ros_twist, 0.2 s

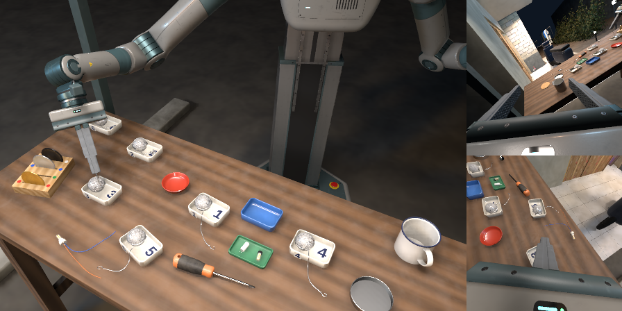R 545 -617 127, 55 30 -78, 50 -87 2, 0. L 414 417 285, 80 -57 -19, -59 -73 -34, 128. Base. Camera 1244 -219 817, -75 -4 -67, -6 100 0

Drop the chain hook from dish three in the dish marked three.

right_twist: {linear: {x: -0.049, y: 0.025, z: 0.010}, angular: {x: 0.00, y: 0.00, z: 0.00}}
right_gripper: {position: 0.000}
left_twist: {linear: {x: 0.000, y: 0.000, z: 0.000}, angular: {x: 0.00, y: 0.00, z: 0.00}}
left_gripper: {position: 0.128}
cmd_vel: {linear: {x: 0.000, y: 0.000}, angular: {z: 0.00}}
